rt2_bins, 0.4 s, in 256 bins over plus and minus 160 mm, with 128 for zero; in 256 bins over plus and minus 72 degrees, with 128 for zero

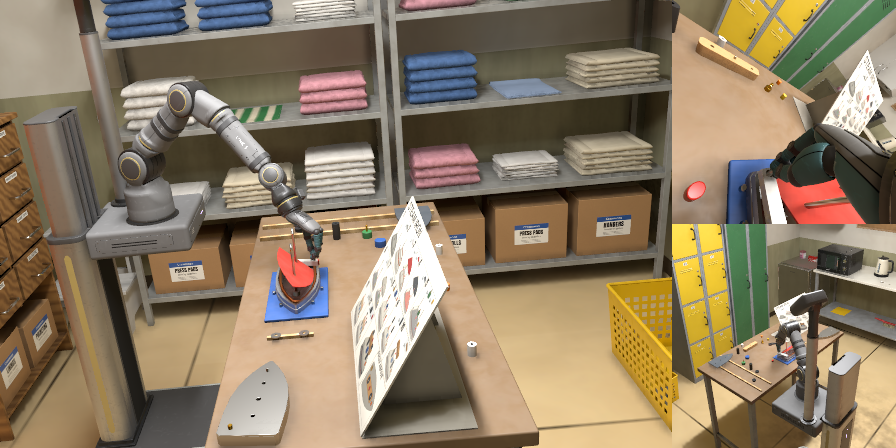R 521 -295 63, 0 -4 -100, 70 -72 3, 0, tips 11 39 104, 18 43 106, 3 42 105. Base. Camera 588 -1821 728, 0 93 -36, 100 -3 -9

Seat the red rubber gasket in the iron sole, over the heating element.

0 128 128 136 127 128 130 255 128 127 129 128 129 128 128 128 128 128 128 128
